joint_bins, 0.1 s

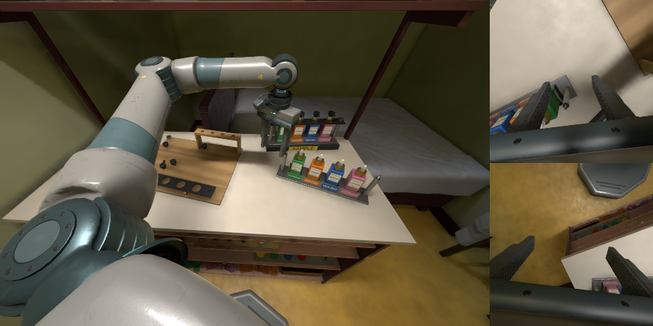R joints 117 58 -92 127 -65 98 -109, 438 -283 258, 0 0 -100, 0 100 0, 128. L joints 101 44 -91 108 -81 93 -124, 575 226 169, 1 0 -100, 15 99 0, 72. Torso joints 686. Base. Head 34 44. Camera 123 46 555, 59 40 -70, 56 -83 0

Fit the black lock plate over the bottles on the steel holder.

128 128 128 128 128 128 128 255 130 142 128 139 129 130 152 145 128 128 128 128 128 128
